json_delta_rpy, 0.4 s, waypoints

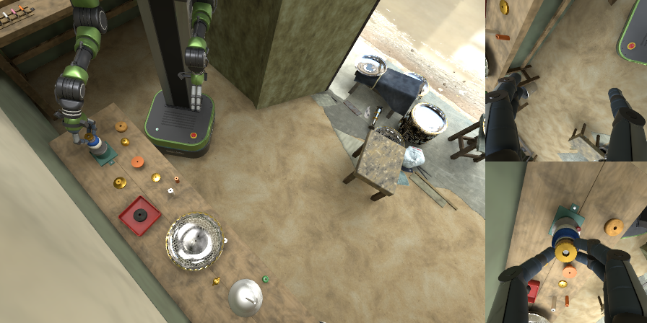R 615 -153 176, 0 0 -100, -99 12 0, 26, tips 0 -23 144, 12 19 146, -12 20 145. L 329 246 157, 43 4 -90, -90 -9 -43, 126, tips 0 75 145, 12 -74 147, -12 -74 147. Base. Camera 1081 471 1226, -41 2 -91, -14 99 9

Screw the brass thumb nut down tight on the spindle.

{"right": {"position": {"x": -0.8, "y": 0.3, "z": 0.6}, "rotation": {"roll": 0.1, "pitch": 0.3, "yaw": -43.8}, "grip": 0.07, "thumb": {"thumb_x": 0.0, "thumb_y": 28.8, "thumb_z": -13.6}, "index": {"index_x": 0.0, "index_y": -22.5, "index_z": -9.4}, "middle": {"middle_x": 0.0, "middle_y": -21.6, "middle_z": -8.4}}, "left": {"position": {"x": 0.0, "y": 0.2, "z": 0.0}}, "base": {"forward": 0.0, "left": 0.1, "turn_left": 0.0}}
